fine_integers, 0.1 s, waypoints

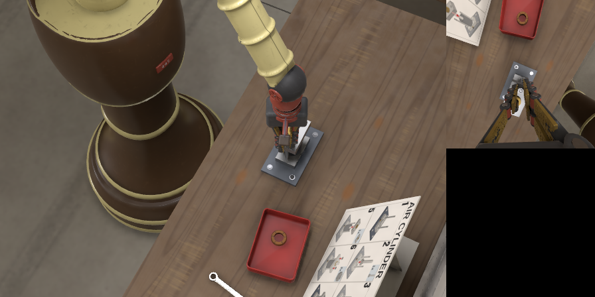R 606 14 142, 0 0 -100, -79 -61 0, 14. Camera 1104 -602 1767, -34 28 -90, 75 66 -8
60552,1377,14217,28183,-13822,58,1388

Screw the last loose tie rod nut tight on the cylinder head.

60176,1267,14248,23447,-20834,43,1037
